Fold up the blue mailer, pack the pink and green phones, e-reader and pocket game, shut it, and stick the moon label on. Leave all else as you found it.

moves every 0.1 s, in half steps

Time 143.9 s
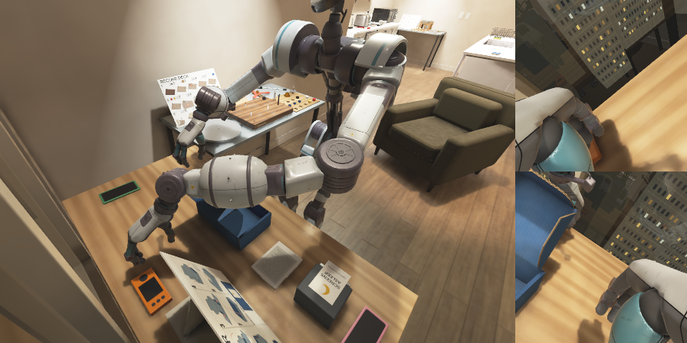C538 R443651454500600500430500429049t521523653i530593655m506593655e461639580 L429673361507600504579492561080t522492653i530392655m506392655e562597375

R500500500 L503528429495490504500e487458494
L504520427494490505500e489462495
L506508429494492505500e491464496
L506500436494492505500e492468497
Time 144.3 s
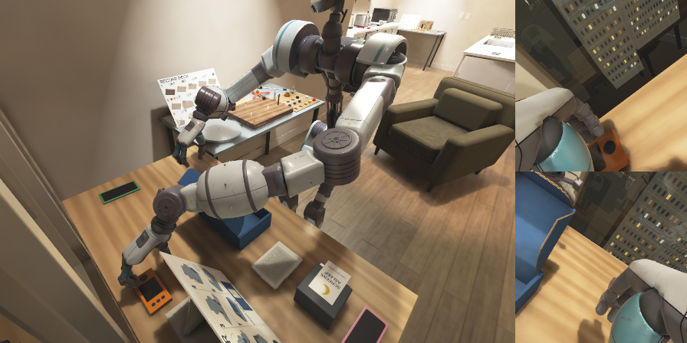C538 R443651454500600500430500429049t521523653i530593655m506593655e461639580 L430676345503600501575497566080t522492653i530392655m506392655e559588374

L506498446495492504500e494476498
L505498455495494504500e494482498
L502494465e497484498
L502498480497498501500e498490499
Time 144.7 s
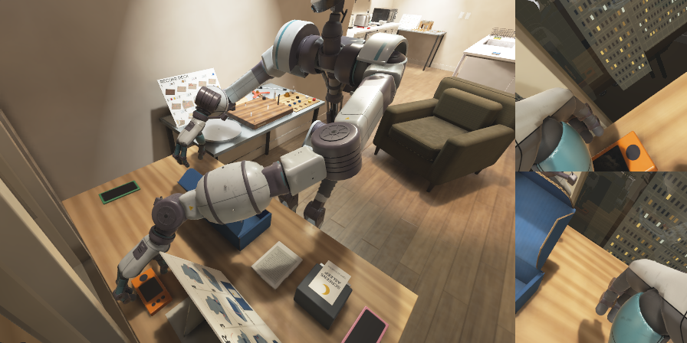C538 R443651454500600500430500429049t521523653i530593655m506593655e461639580 L431675336501600498572500569080t522492653i530392655m506392655e558584374

L501498491e498496499
Le500498500
hold
hold
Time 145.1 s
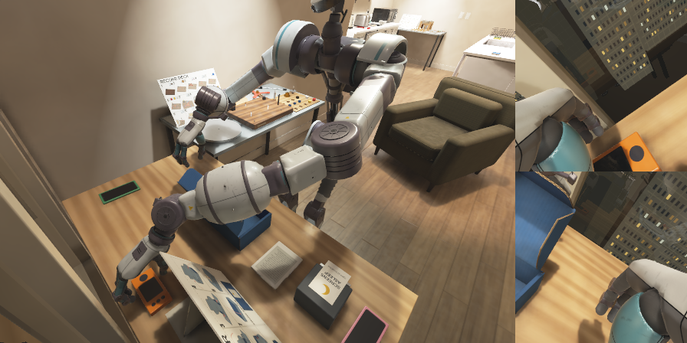C538 R443651454500600500430500429049t521523653i530593655m506593655e461639580 L431675336501600497572501569080t522492653i530392655m506392655e557583374

hold
hold
L501500498
hold
L501500498
